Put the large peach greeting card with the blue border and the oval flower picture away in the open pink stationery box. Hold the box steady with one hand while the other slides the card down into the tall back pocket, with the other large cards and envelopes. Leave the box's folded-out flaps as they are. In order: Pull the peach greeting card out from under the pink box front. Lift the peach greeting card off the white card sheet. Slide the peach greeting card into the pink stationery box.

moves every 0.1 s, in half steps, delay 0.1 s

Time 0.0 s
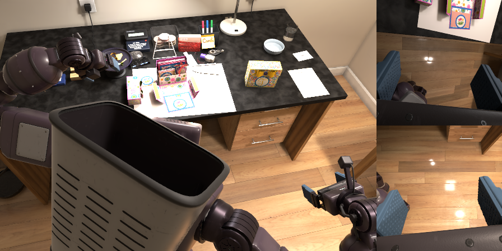C553 R602689339487569571593484532094e610722248 L432681440528584547591462514094e346680392

hold
R501508502498500501500e505512508 L501508502498500501500e503518517
R503526505497500502500e512536523 L503526505e512554545
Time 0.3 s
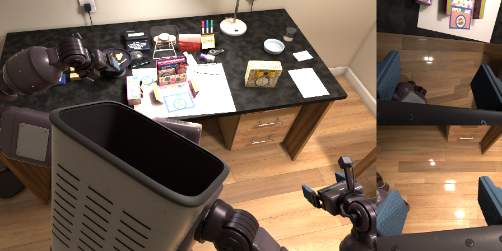C553 R602689339487569571593484532094e610722248 L432681440528584547591462514094e346680392

R505548508e513562532 L506546510497500502500e517584558
R504558507498500501500e512576535 L505556508e522600557
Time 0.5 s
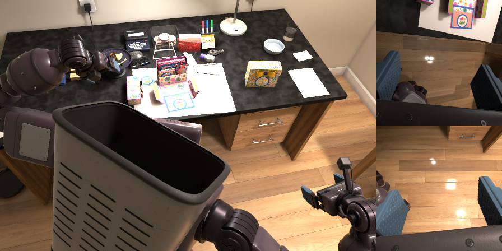C553 R602693339487570570594485532094e611725250 L433685440528584546592462514094e347684396

R500552500e511576533 L500552500e521602548
R498540497e511566529 L496542498e521596548
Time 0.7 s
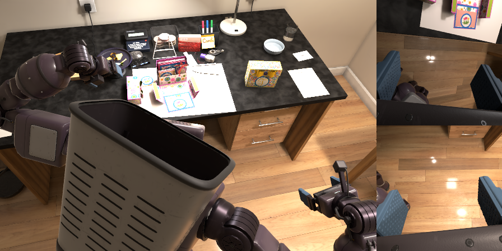C553 R603699340486570570594486532094e612734253 L434691441527585545592463515094e349695401

R497532495502500499500e512556526 L495536496e530598571
R497524495502500499500e516548525 L497524495502500499500e546602599
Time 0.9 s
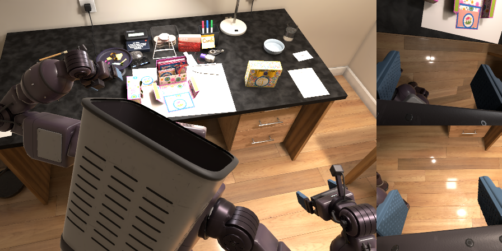C553 R602703339487570570594486532094e613741257 L433695441527585545592463515094e351705406

R496510498503500498500e517530523 L497508495503500498500e544574588
R496498498e510512512 Le525530548
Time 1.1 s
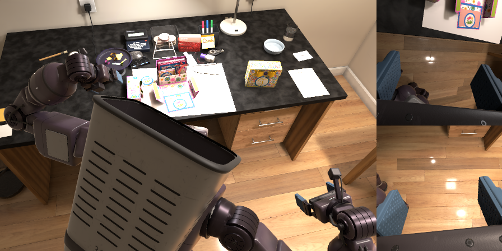C553 R602705339487569571594485532094e614746259 L433698440528584546591462514094e355716416

hold
L499500498
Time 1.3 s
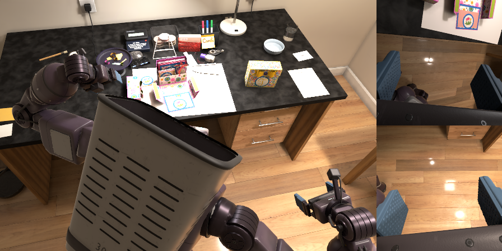C553 R602704339488568572593483532094e616747261 L432697440528584547591461514094e358720422

L501504502
R501504502 L502502503
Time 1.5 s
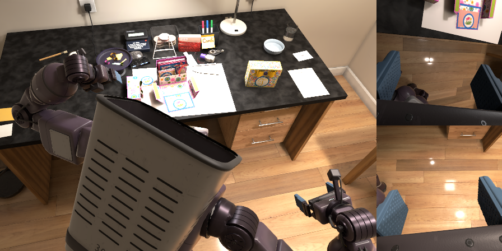C553 R602705339487569572593484532094e616747261 L432697440528584547591461514094e358720421

R506506506505496504500 L511496514501496494500e496490493
R514512515514492510495 L523494533501492487500e489480483
